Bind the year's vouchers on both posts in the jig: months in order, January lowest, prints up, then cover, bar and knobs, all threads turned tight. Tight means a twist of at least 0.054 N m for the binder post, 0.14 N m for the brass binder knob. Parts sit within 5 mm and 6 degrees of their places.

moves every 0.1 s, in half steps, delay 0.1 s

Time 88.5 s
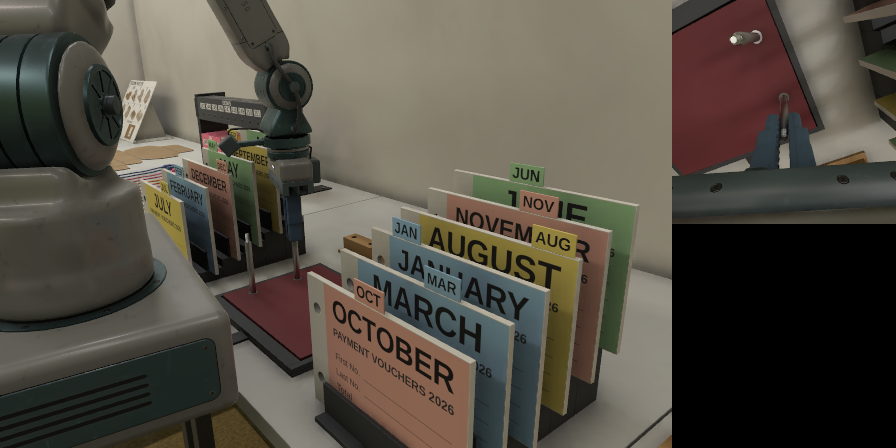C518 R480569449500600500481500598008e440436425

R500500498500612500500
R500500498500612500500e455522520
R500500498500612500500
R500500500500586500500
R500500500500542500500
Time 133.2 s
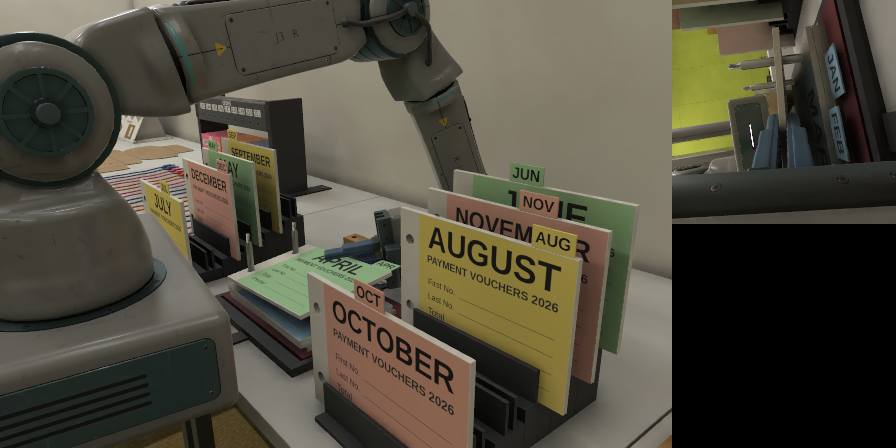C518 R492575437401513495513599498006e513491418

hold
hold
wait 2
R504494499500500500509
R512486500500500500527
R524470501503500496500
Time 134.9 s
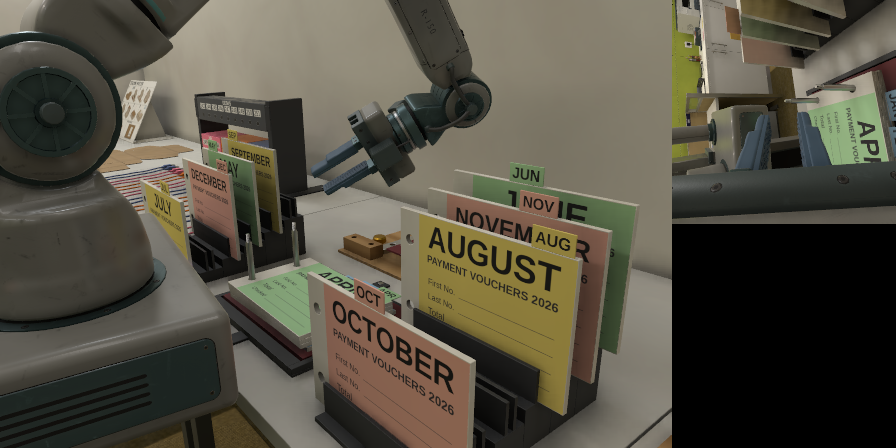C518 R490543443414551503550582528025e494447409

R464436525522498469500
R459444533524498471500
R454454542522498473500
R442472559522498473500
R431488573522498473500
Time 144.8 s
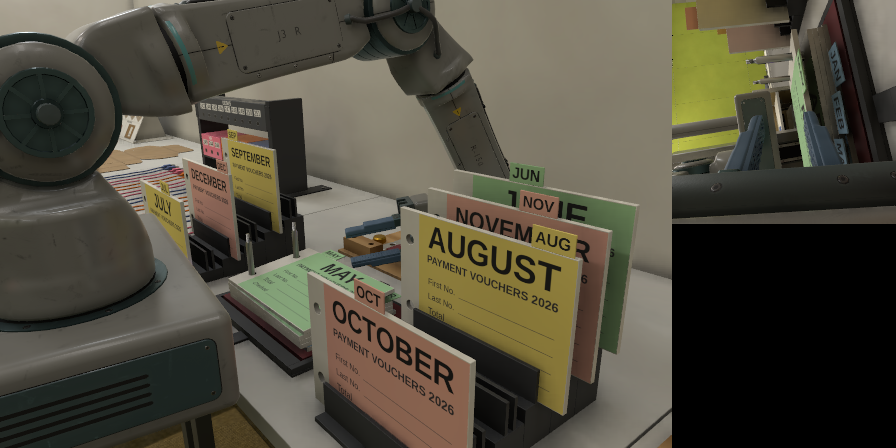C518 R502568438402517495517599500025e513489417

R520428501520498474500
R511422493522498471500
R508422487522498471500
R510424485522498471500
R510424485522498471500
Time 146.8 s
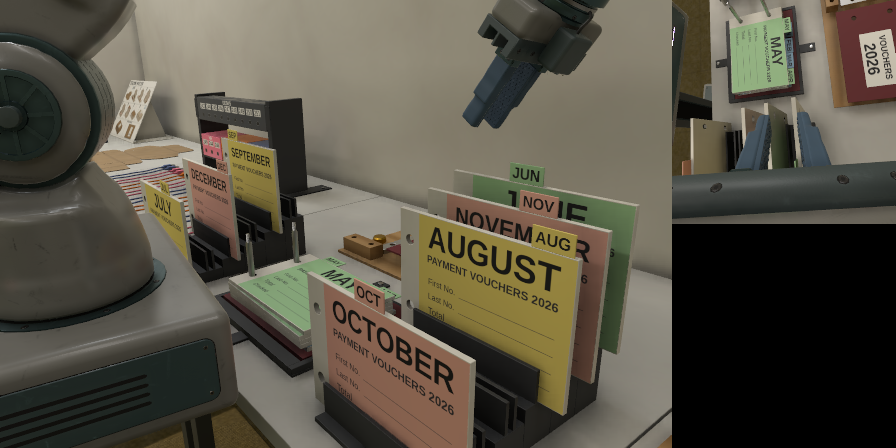C518 R539520394460584537581514557024e486427374

R529550466510500485500
R519544480507500491500
R510528489505500495500
R503514494501500496500
hold
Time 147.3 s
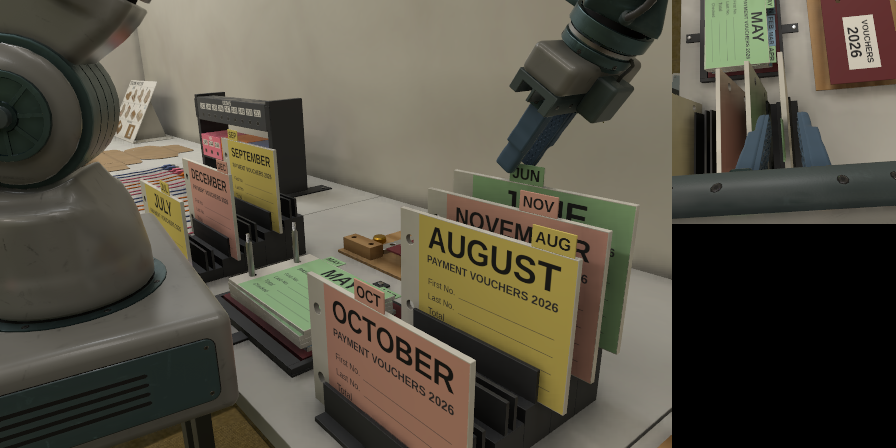C518 R545530387468584544581501558024e492430369

hold
R500504500
R502510500
R502520502
R500528502
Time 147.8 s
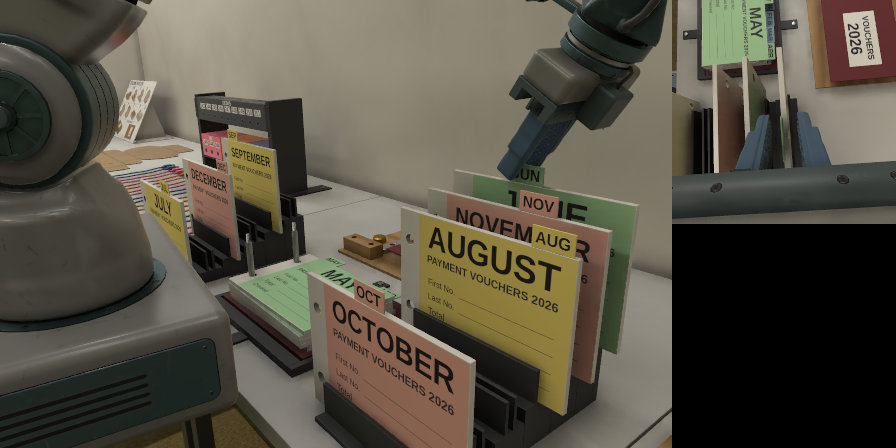C518 R545532387468584544581501558024e493430369

R500532500
R500530500
R500524500
R498514500
R498506500502500500500
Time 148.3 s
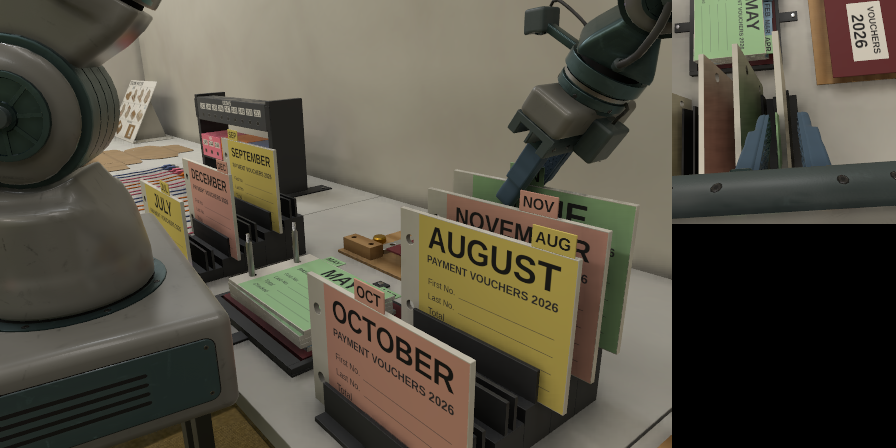C518 R545539388468584544581501558024e497433369

hold
hold
R500500500500500500476
hold
hold
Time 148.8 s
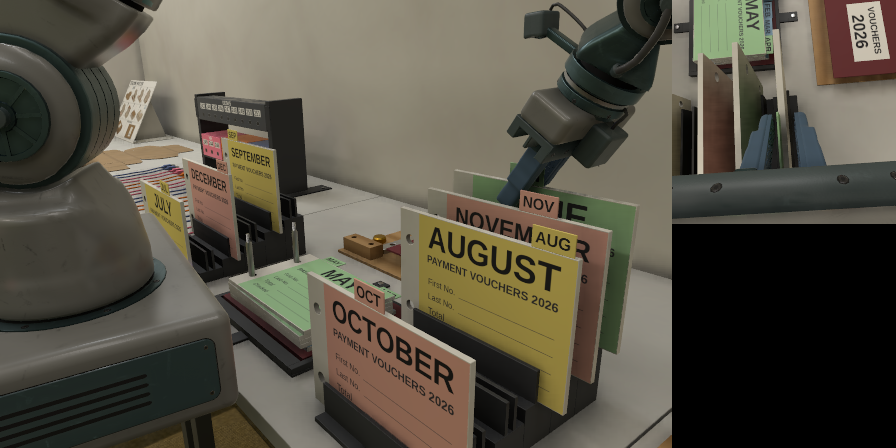C518 R545540387468584544581500558006e497434369

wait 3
R500490500
R500476500
R500456502
R495438505
R488422516498500502500
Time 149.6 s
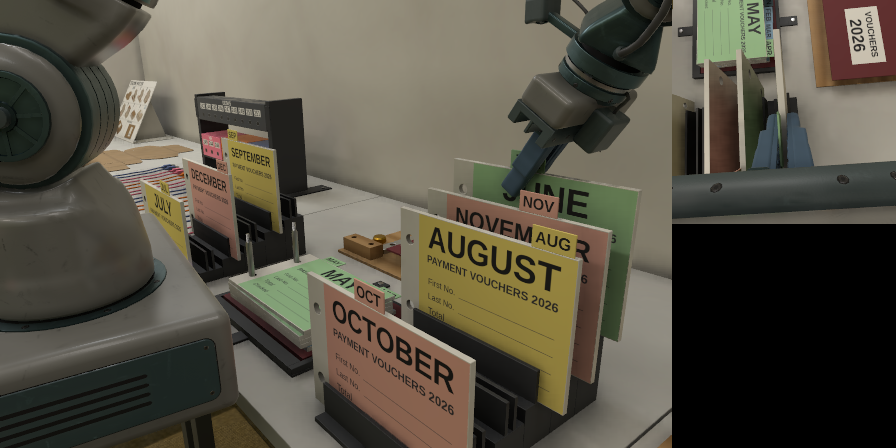C518 R545535388468584545582500558006e495432369

R482414528
R476410539497500504500
R472410545497500506500
R467416548497500508500
R465426548495500509500
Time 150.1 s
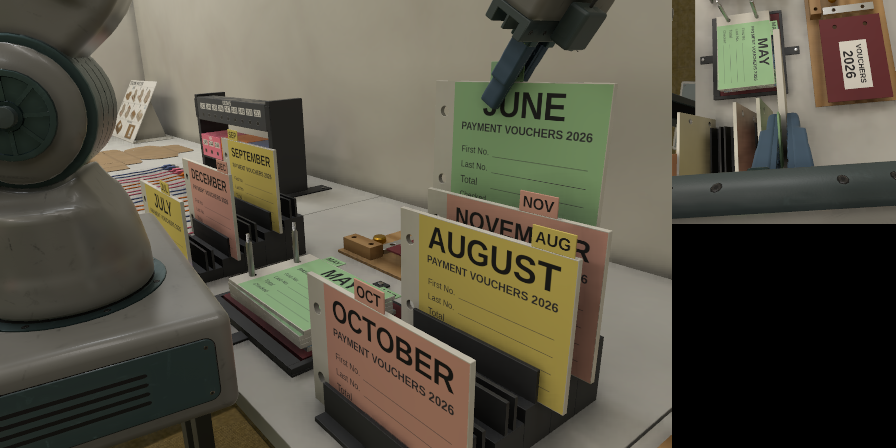C518 R540512396466584542582504558006e481423370

R461450549490500515500
R456476553485500520500
R454498554480502526500
R452506554478502527500
R450510554478500529500
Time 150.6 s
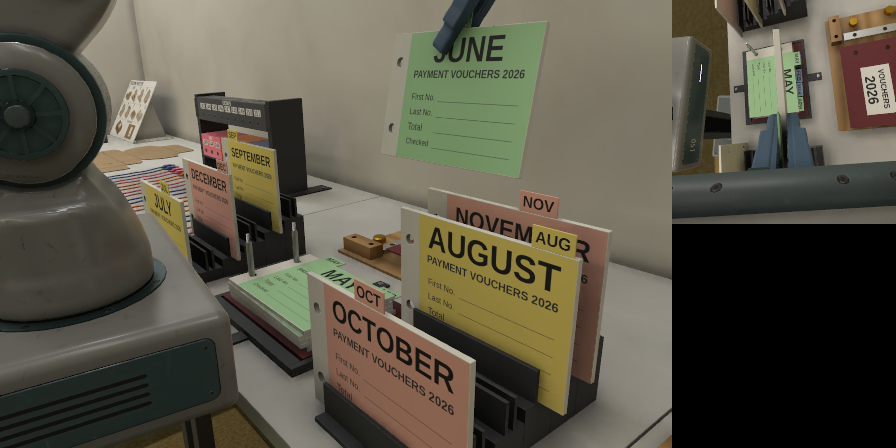C518 R529501409453582533580523555006e476421375

R448508555478500529500
R450508556478502529500
R450508554478502529500
R451514550478502529500
R454526544478500529500
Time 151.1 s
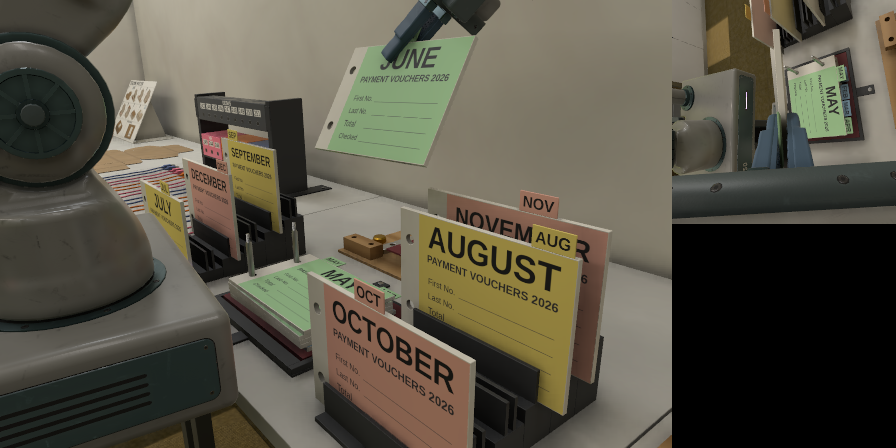C518 R515503424433572517570555546006e480425385

R459544533478500529500
R464562523478502529500
R468576516478502529500
R466582513478502529500
R466584512478502529500
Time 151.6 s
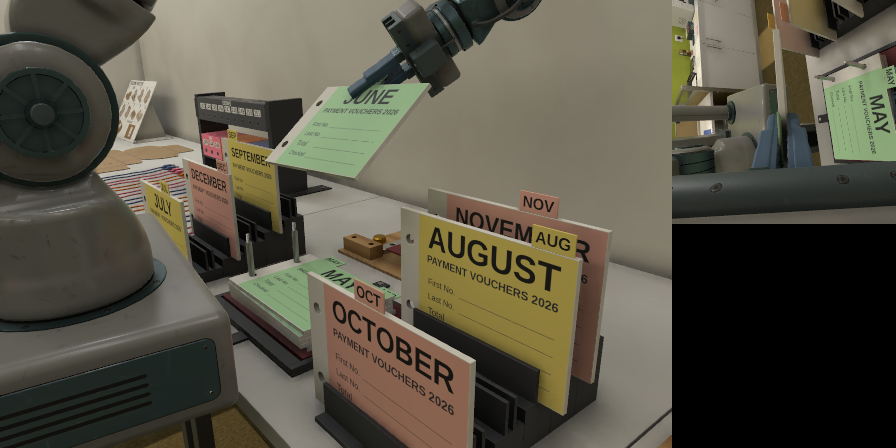C518 R504517433415553504552580531006e490436397

R468582510478502529500
R470582512478500529500
R470582512478500529500
R474578511480502526500
R481570507483502522500
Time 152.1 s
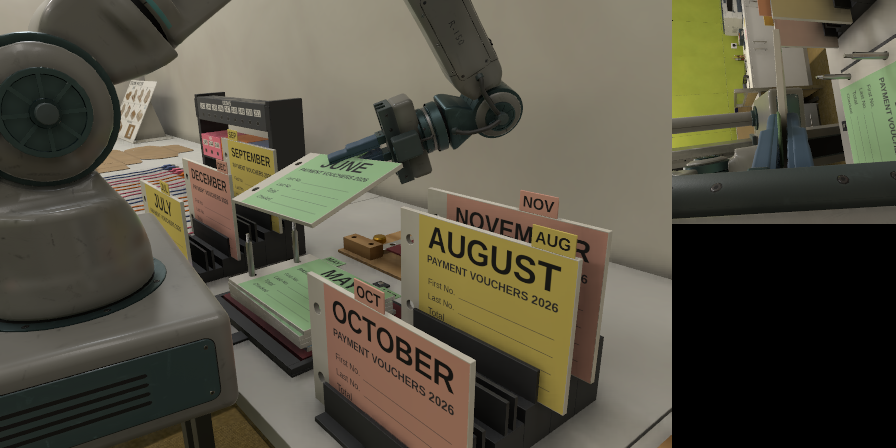C518 R495540436404528496527596511006e502457410

R490560503488500516500
R496550501490500513500
R498534500493502507500
R500520500495502503500
R500508500
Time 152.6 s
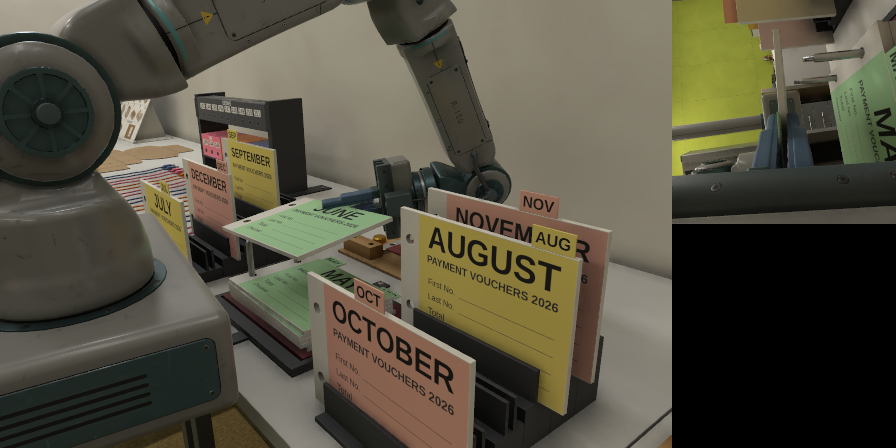C518 R492555437401513495513599500006e509474415

hold
R500500498
hold
R500500500500500502500
hold
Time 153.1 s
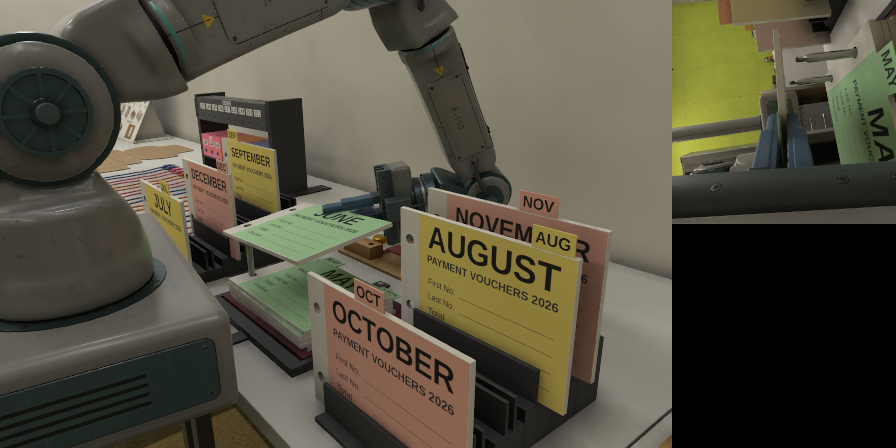C518 R493556437401513495513599499006e509475416

hold
R500502500498500500500
R498508500
R498516500498500500500
R498522498
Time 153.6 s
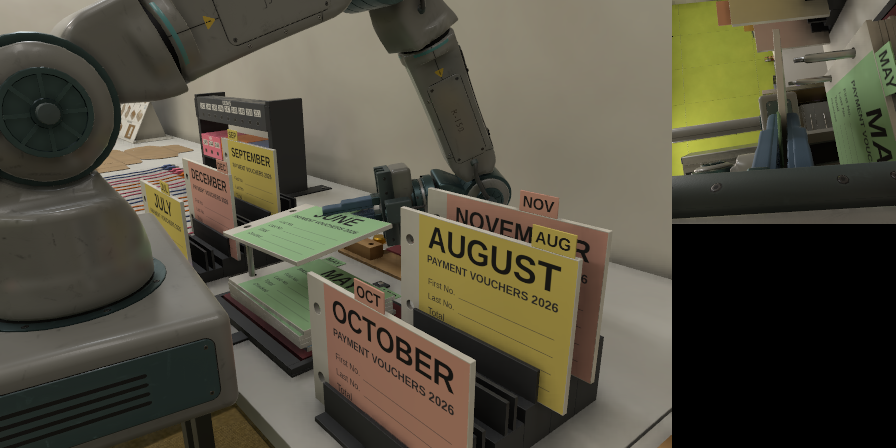C518 R492557437401512495512599499006e509476416

R500526498
R500534500502500500500
R500542500504500501500
R500546498504500501500
R500544498504500501500
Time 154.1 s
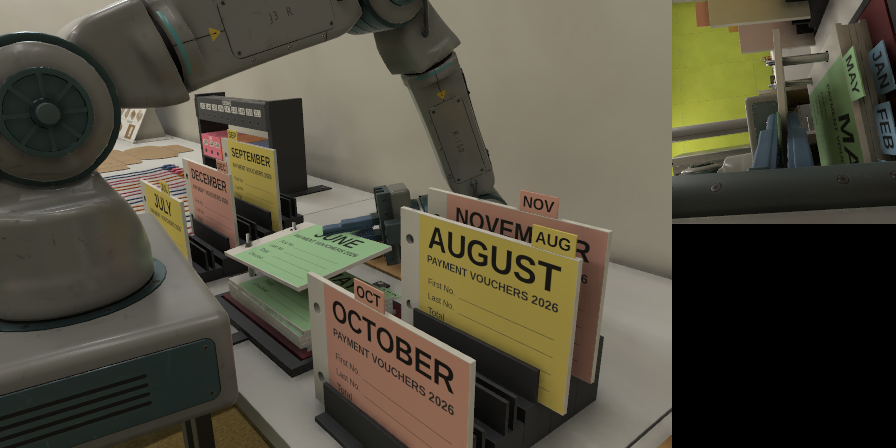C518 R492566437401512495512599500006e511483417

R500534500504500501500
R500520500
R500508500500500500510
hold
hold
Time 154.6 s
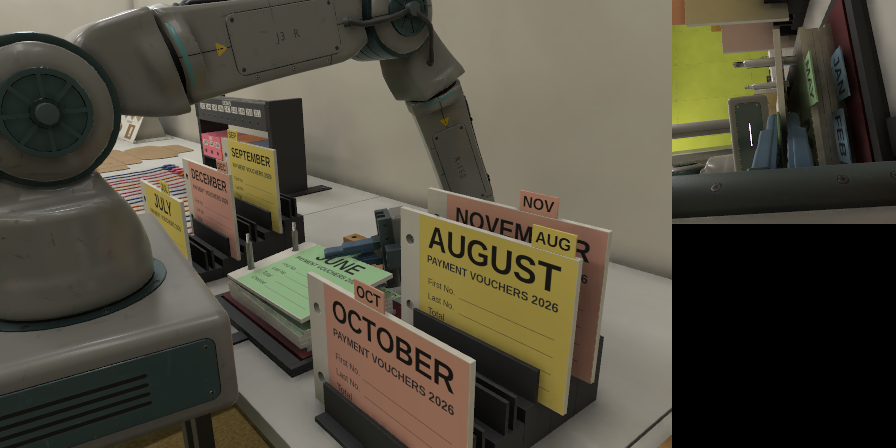C518 R492573437401512495512599503011e513490417

hold
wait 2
R508496499500500500505
R518492500502502500517
R534488501
R554490501501500496496
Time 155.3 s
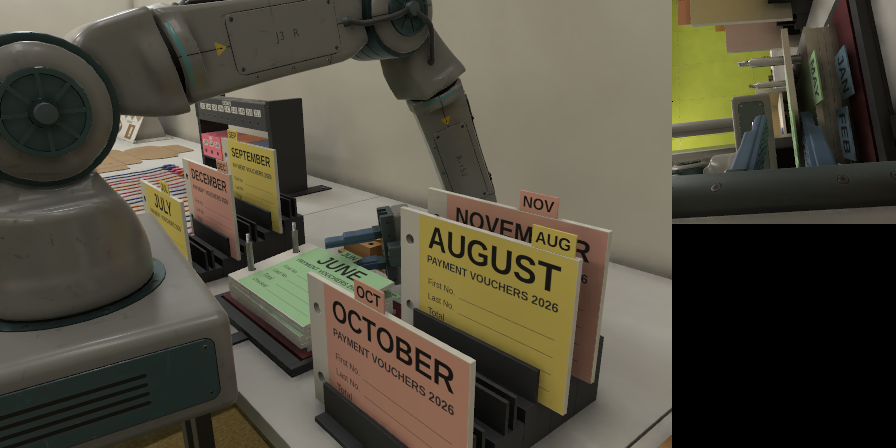C518 R493572437401512496512599503032e513490417

R552470503503498490500
R538452505508496483493
R511440506513496476500
R485436506516494470500
R459440506519494466500
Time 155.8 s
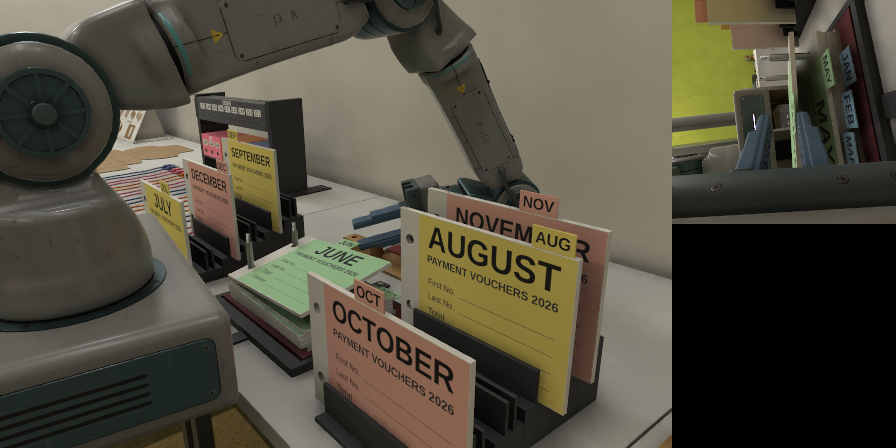C518 R504563438403524495524597509024e512480414

R441450504519494466500
R433456505519494466500
R433456505519494466500
R433456505519494466500
R433456505516494468500
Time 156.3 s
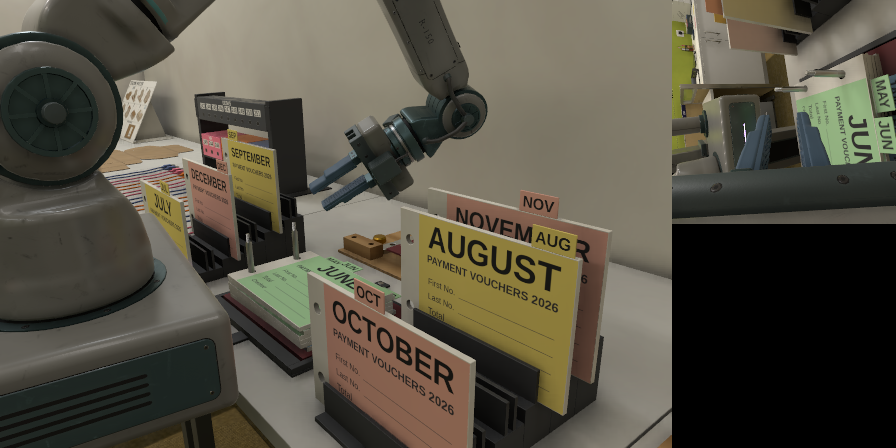C518 R489549439416554497551581527024e494448411

R430456509516494468500
R428458512518494468500
R422468522516494470500
R417480533514496472500
R411492544514496474500
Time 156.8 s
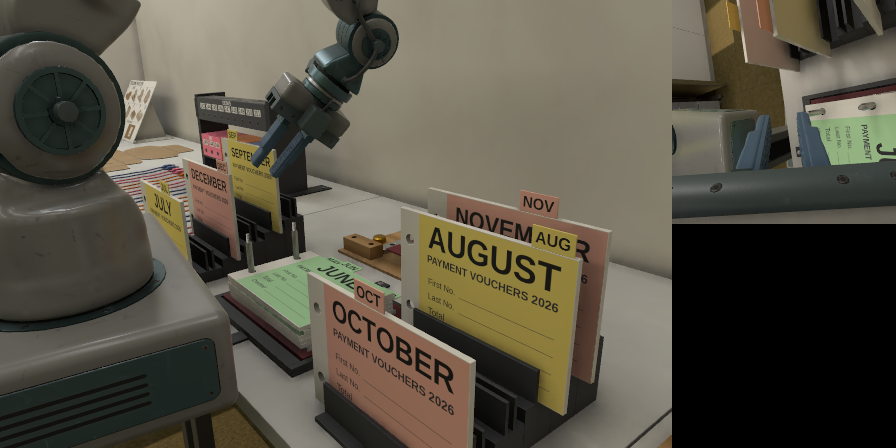C518 R469538442436577504571557542024e469426399

R409496548516496474500
R406496550516496474500
R404496551514496474500
R404496551513496476500
R408498552515496476500
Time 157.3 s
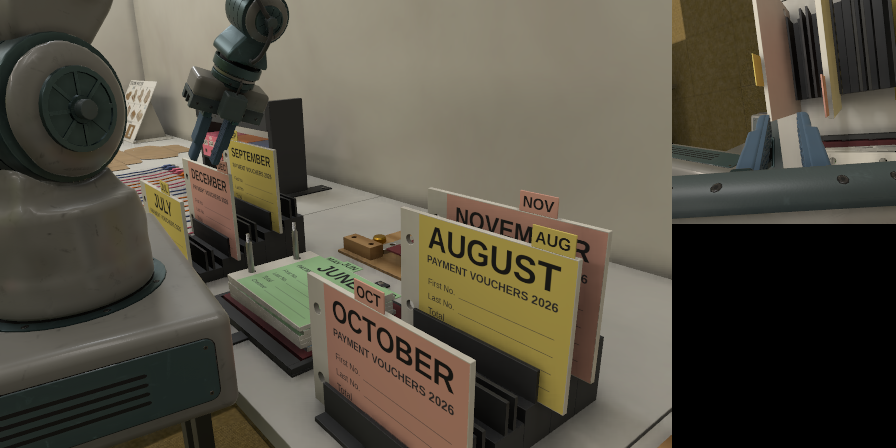C518 R444537455457589513580531551024e451418393

R417506549515496476500
R427518545513496478500
R450536542511496481500
R469550534508498483500
R485544522506498489500
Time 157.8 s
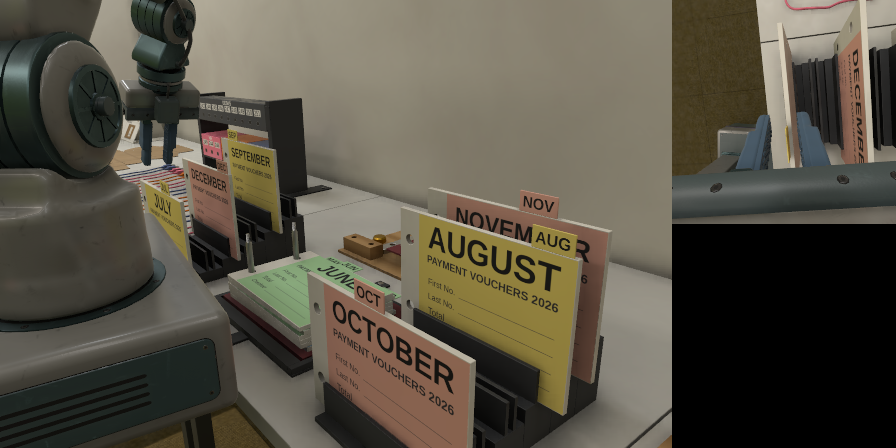C518 R423541468476594523582507557024e441419397

R492528513505498495500
R497514506
R500504502
hold
hold
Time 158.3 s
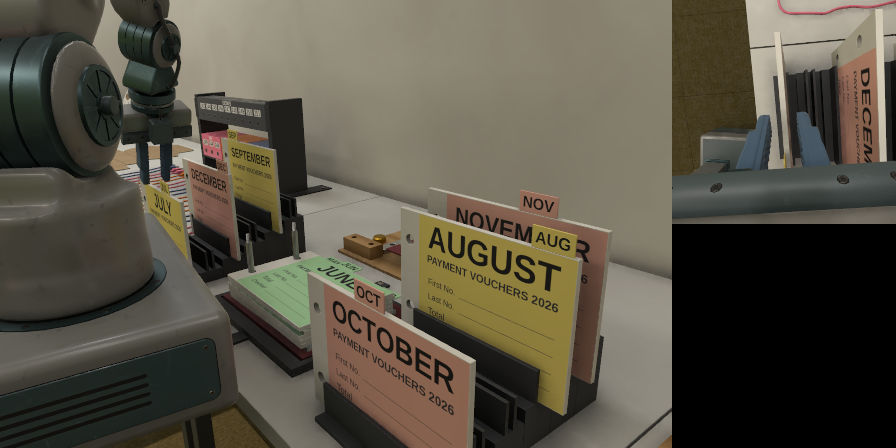C518 R421548472481595526581500558024e439422404

R500504498500500498500
R500510500
R500522500
R502530500
R502532498
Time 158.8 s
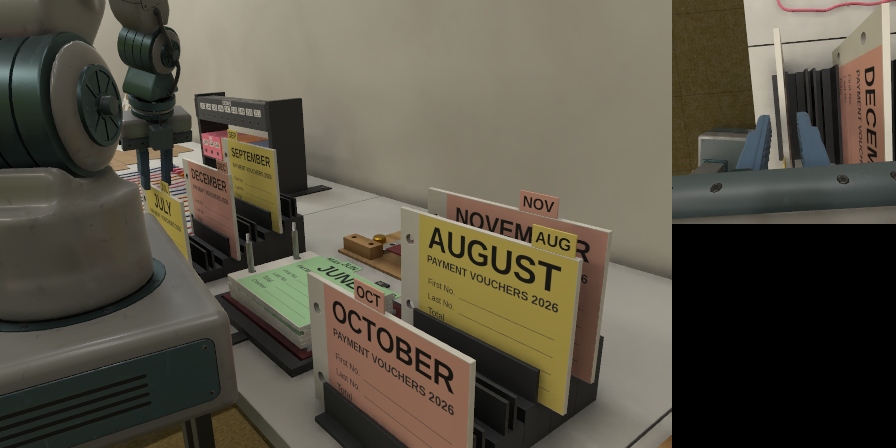C518 R421551472482595526581500558024e439423406

R500530498
R500524498
R500514500
R500506500
hold
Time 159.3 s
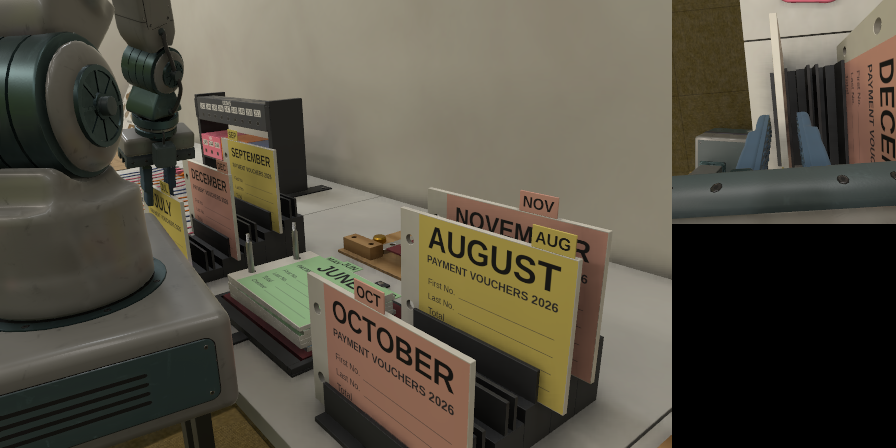C518 R421558471481595526581500558024e441426412

hold
R500500500500502500476
hold
hold
hold
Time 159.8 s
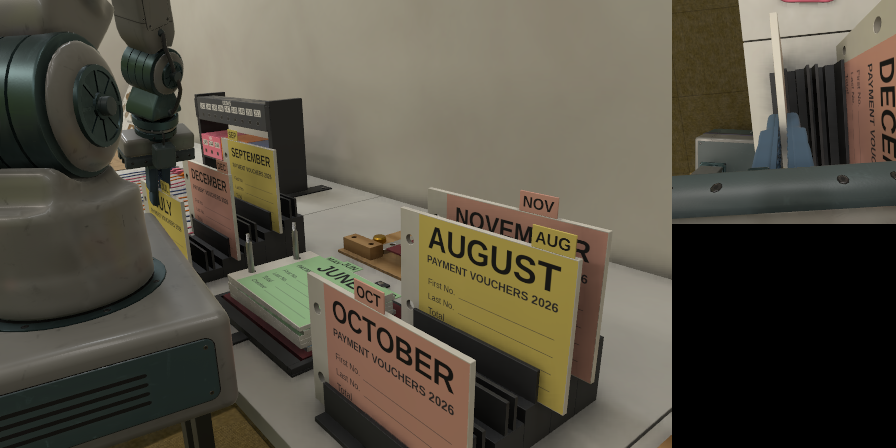C518 R421558472482595526582500558006e441426412

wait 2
R500488500
R500476498
R501456496
R505436493
R512422484
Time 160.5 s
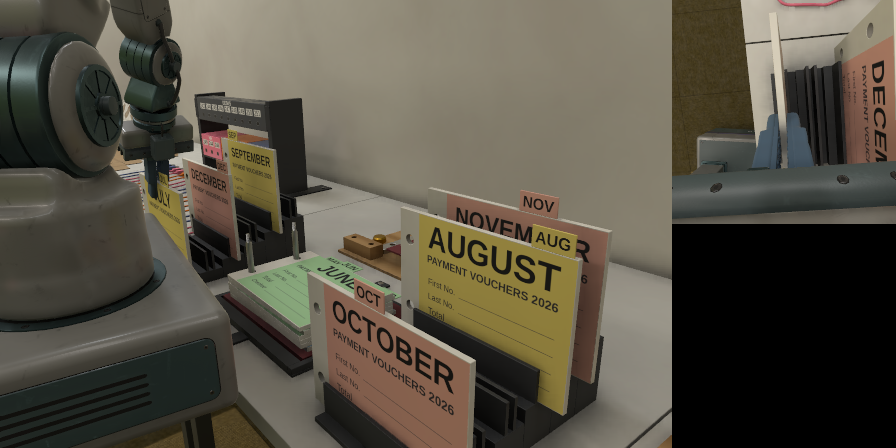C518 R421553471482595527582500557006e439424408

R522414473498500502500
R529410464497500504500
R534410458497500506500
R538416457495500507500
R542426457493500509500
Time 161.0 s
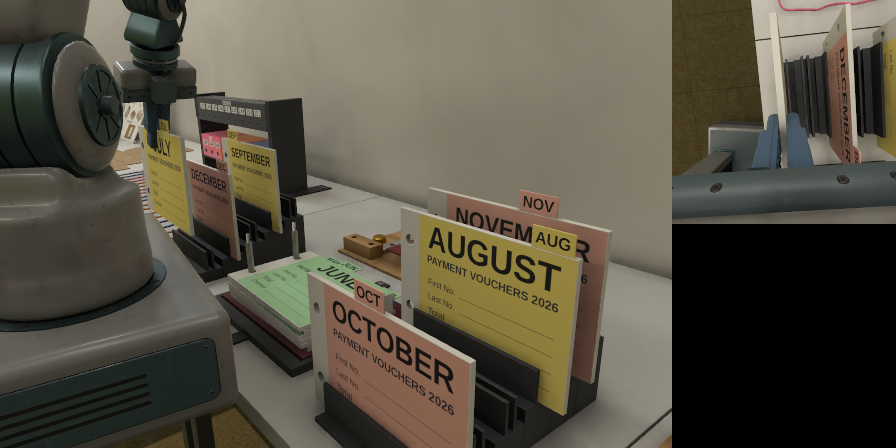C518 R427530464479595525582503557006e438415384

R550448458488500514500
R562472460483502520500
R570492461480502526500
R574502462478500529500
R576504462478500529500
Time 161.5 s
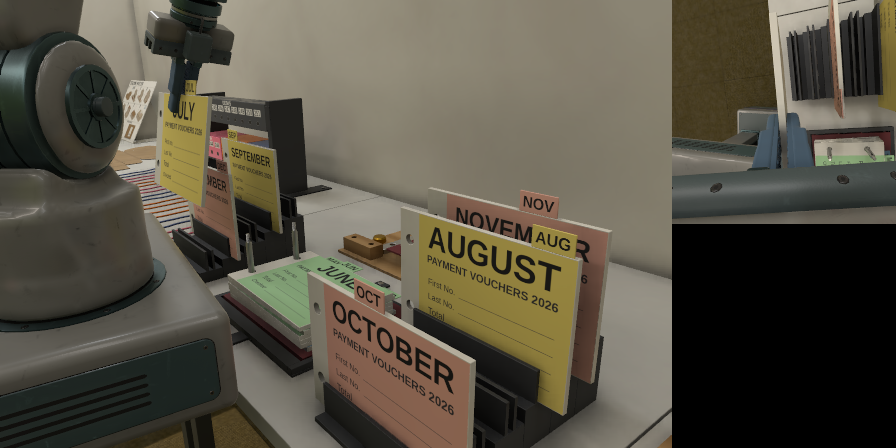C518 R442518452465593514580523555006e441413376

R576504464478502529500
R574504462478502529500
R574504462476500529500
R574508464476500529500
R569514469478502529500
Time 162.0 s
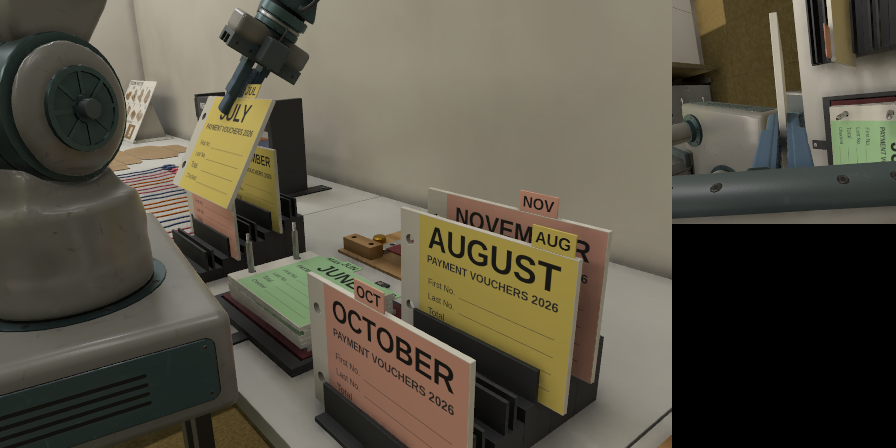C518 R462519442440580495570555546006e453418391

R558528478478502529500
R549540484478500529500
R544550492478500529500
R543554494478502529500
R541554494478502529500
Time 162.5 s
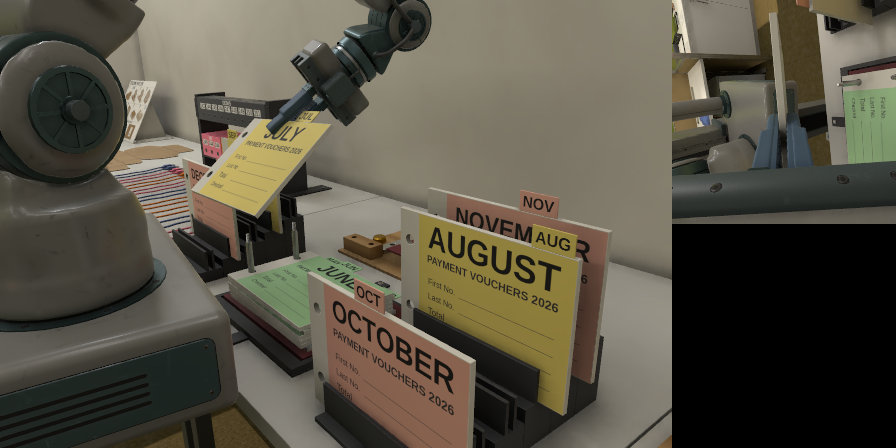C518 R478527437421558481551580531006e473433410

R541554496478500529500
R541554496478500527500
R541552496478502527500
R535552497480502526500
R527552498483502522500
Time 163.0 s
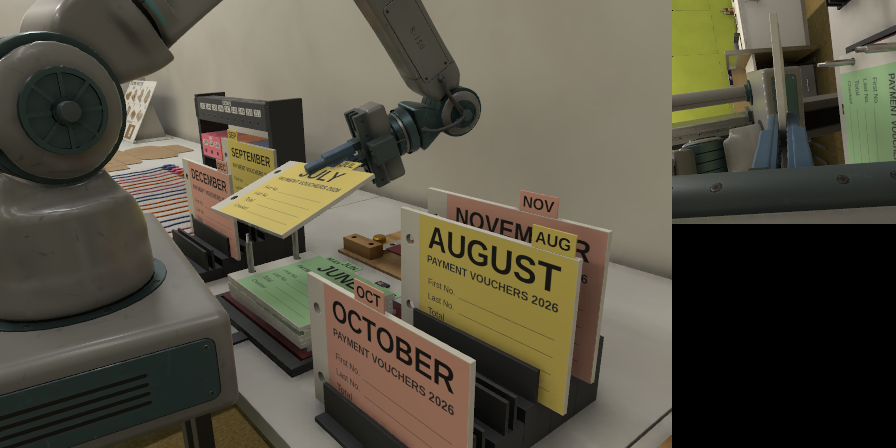C518 R489542435409530473528595512006e492459423

R514550498485500518500
R504546499490500513500e534562501
R498534500495500507500e527540494
R500520498497500504500
R500510500498500502500
